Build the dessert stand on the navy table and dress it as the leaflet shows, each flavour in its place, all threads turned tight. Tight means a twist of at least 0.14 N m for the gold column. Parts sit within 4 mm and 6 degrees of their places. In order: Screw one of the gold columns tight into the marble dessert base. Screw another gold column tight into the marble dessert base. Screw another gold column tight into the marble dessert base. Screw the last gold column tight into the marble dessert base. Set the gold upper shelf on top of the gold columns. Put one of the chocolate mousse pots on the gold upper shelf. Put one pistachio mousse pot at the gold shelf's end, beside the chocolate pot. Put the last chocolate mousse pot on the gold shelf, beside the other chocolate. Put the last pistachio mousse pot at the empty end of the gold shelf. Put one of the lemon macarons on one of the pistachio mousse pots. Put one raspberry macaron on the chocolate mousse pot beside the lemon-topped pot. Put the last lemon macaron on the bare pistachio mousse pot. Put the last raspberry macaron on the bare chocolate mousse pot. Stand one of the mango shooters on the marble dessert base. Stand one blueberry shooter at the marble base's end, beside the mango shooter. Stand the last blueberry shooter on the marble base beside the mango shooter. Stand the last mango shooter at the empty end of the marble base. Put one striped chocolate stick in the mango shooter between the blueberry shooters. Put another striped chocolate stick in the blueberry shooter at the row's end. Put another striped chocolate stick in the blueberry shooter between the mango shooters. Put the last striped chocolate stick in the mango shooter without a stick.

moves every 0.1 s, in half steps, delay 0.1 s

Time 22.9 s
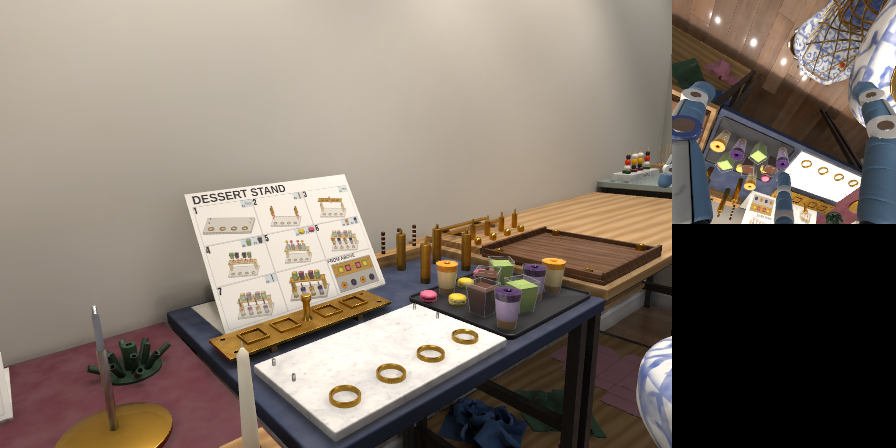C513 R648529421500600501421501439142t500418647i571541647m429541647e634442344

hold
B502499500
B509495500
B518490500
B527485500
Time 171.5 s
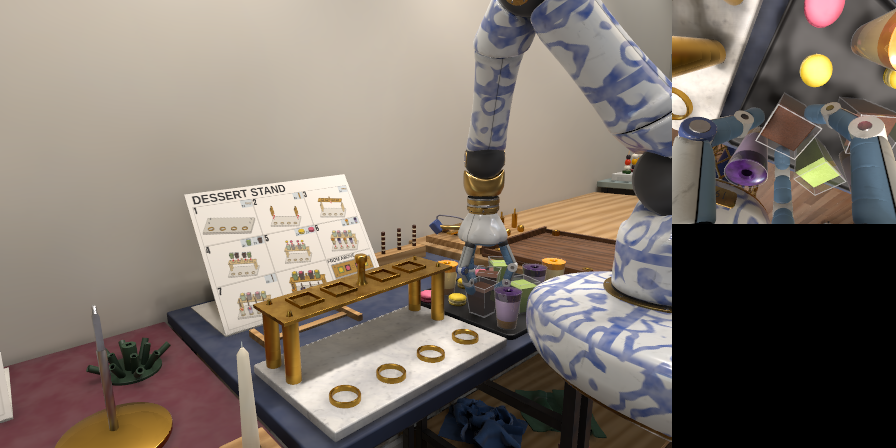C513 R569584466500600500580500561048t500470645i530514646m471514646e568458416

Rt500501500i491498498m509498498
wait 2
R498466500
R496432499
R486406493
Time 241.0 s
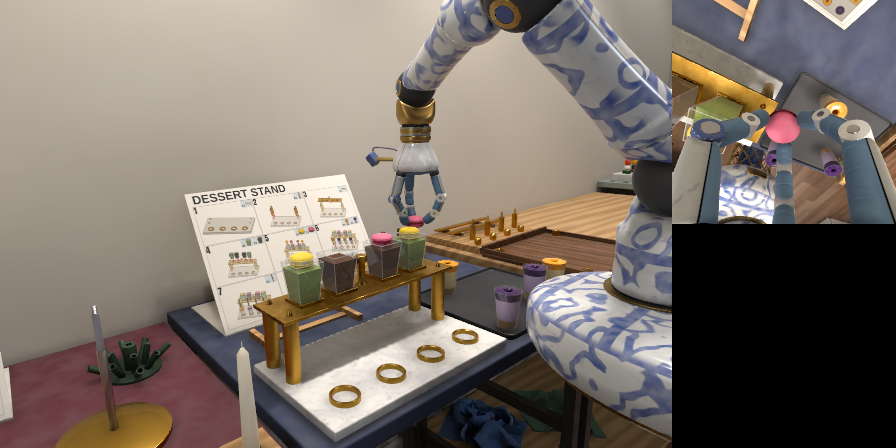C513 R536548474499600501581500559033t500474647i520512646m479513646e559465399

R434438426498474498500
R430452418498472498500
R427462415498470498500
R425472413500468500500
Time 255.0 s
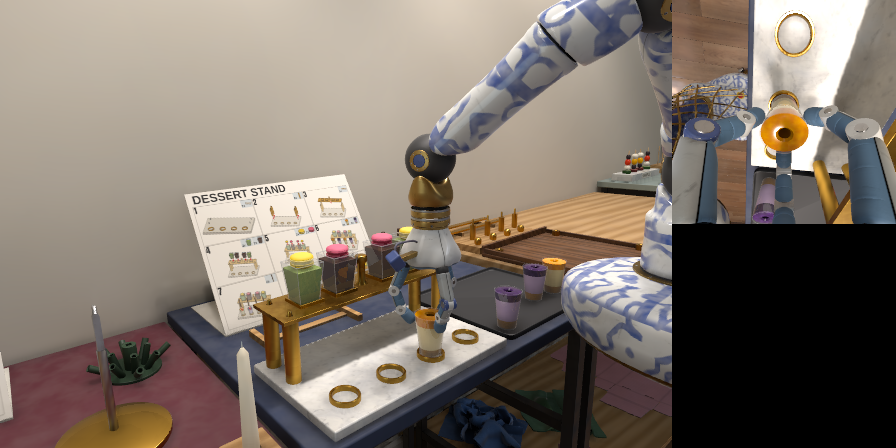C513 R534579420500600500472500596046t500469647i527516646m473515646e590469385

Rt500493500i506503500m494504500
hold
Rt500497500
R500494500
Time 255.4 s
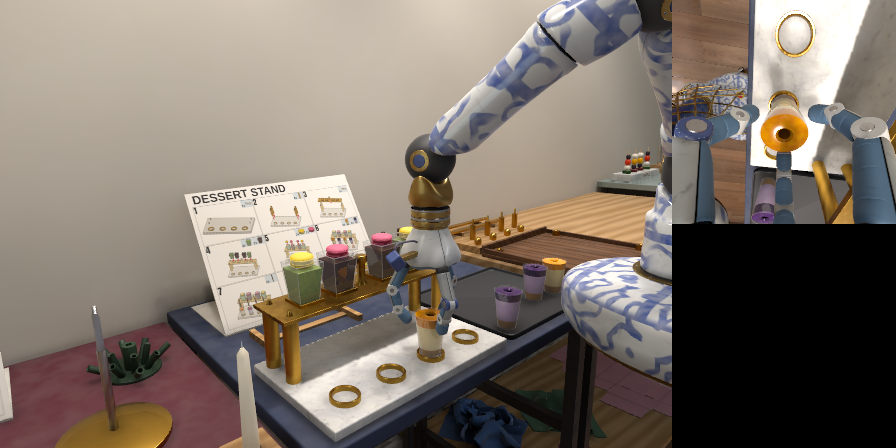C513 R534579420500600500472500596059t500462647i532519646m468519646e590469385

R502472502
R507448505e527476501
R519432514e540466504
R533430522
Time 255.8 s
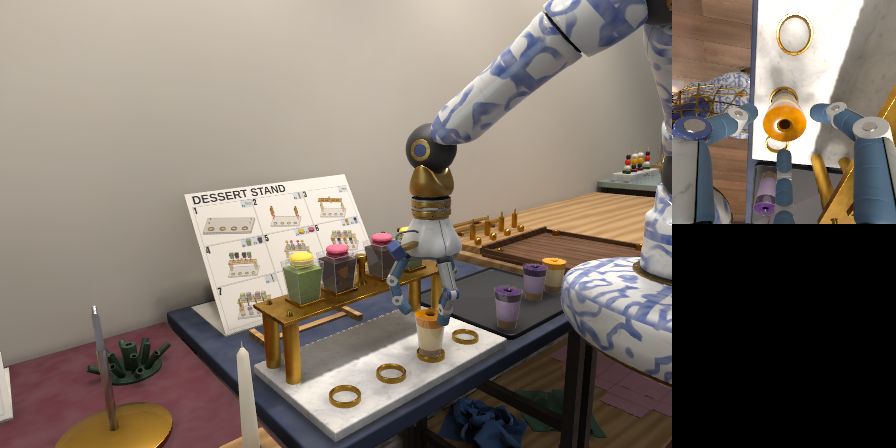C513 R535572420499600500472500596061t500461647i533519646m466520646e596465386

R552438536
R567450547
R577466556500502500500
R584478560e550462535
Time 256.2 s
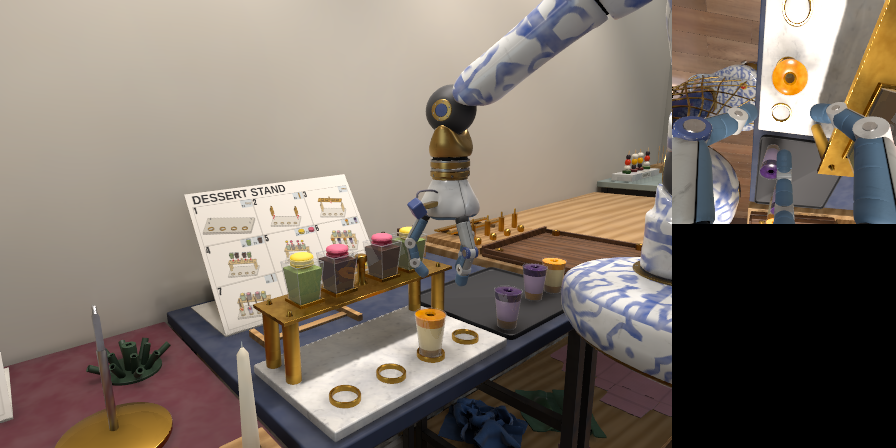C513 R544561427499600500472500596061t500461647i533519646m466520646e605457391

R586490562502502498500e546468533
R586500562
R582514561502502498500
R577526558502502498500
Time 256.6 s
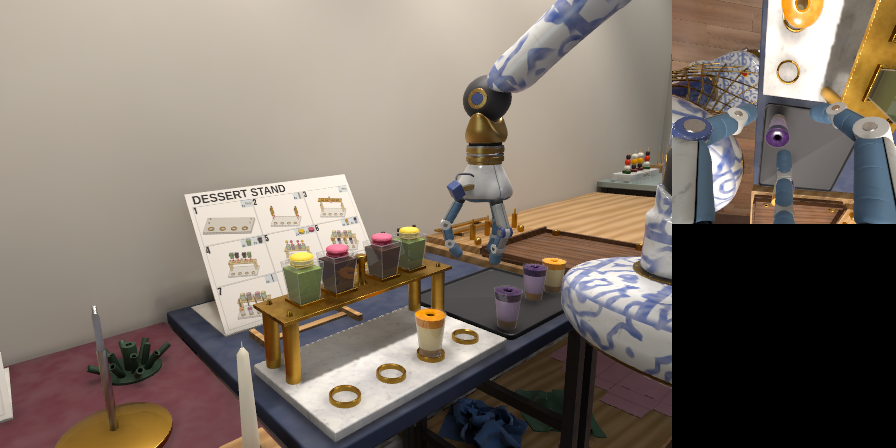C513 R562558440499600500473500596061t500461647i533519646m466520646e615449400

R565542546
R548556535
R529564523
R515560511
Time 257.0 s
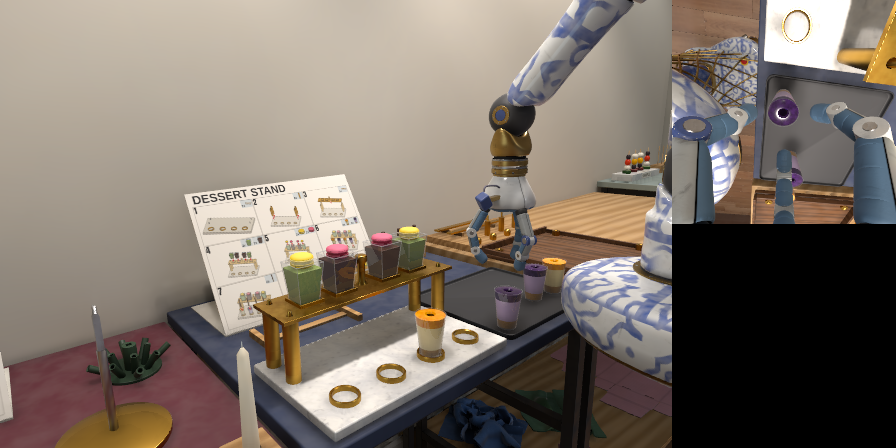C513 R576568450499600500474500597061t500461647i533519646m466520646e612447408

R507538505
hold
hold
hold
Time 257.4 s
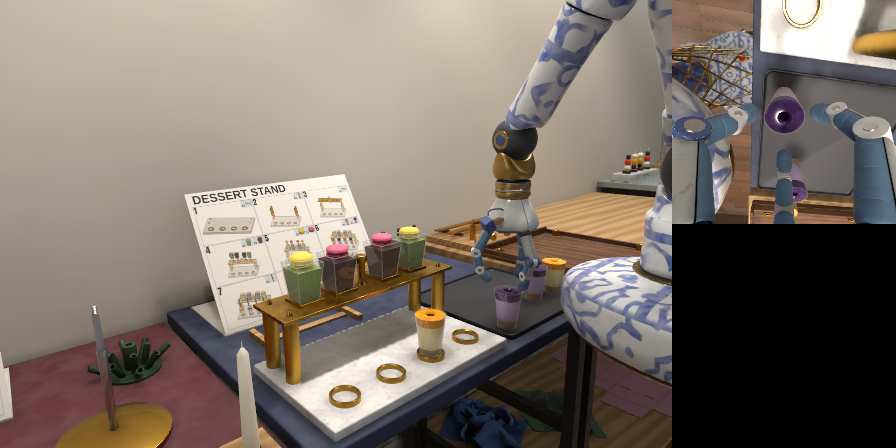C513 R577575451500600500474500597061t500461647i533519646m466520646e607449410

hold
hold
R498516500500502500500
R498534500
R498538500
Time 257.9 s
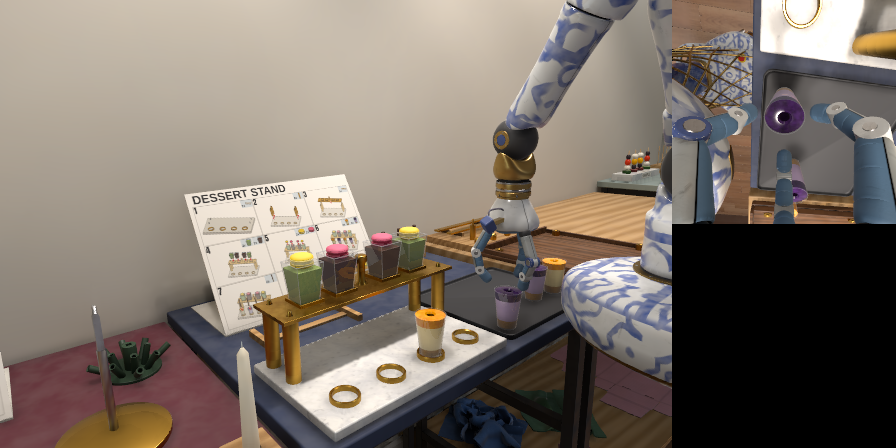C513 R577577451500600500475500597061t500461647i533519646m466520646e603451410

R500528500
R500516500
hold
hold
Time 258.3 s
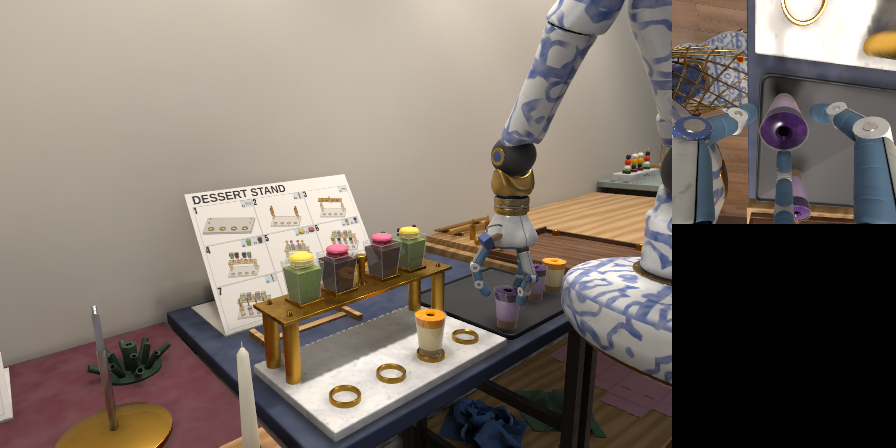C513 R577583451500600500475500597061t500461647i533519646m466520646e600452412

hold
Rt500506500i495497500m504497500
Rt500511500i491494500m509495500
Rt500512500i490494500m510494500
Rt500505500i495497500m509495500
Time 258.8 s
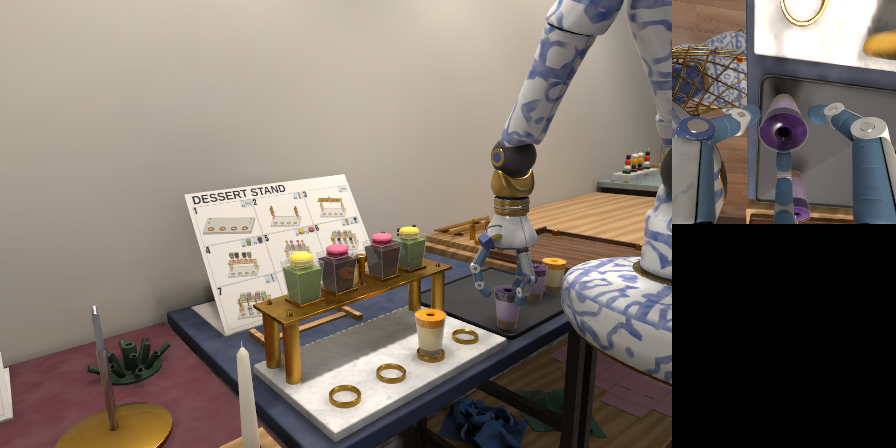C513 R576582451500600500475500597053t500466647i530517646m469518646e600452412

R500500500500498500500t500500499m499500500
Rt500504498i496498498m504498498
Rt500508498i491496497m508496497
Rt500509497i490495496m510494496
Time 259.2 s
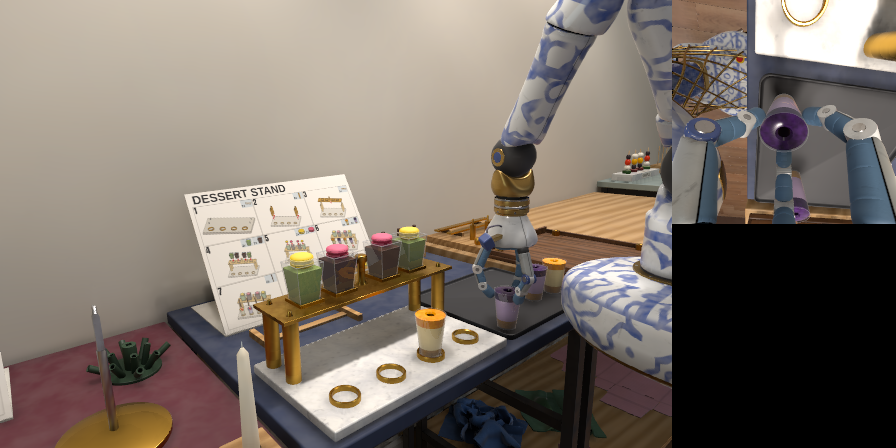C513 R576583451500600500474500597043t500472646i525515646m473516646e600452412

R502498502t500508498
Ri491494497m510494497
hold
hold
R498474498
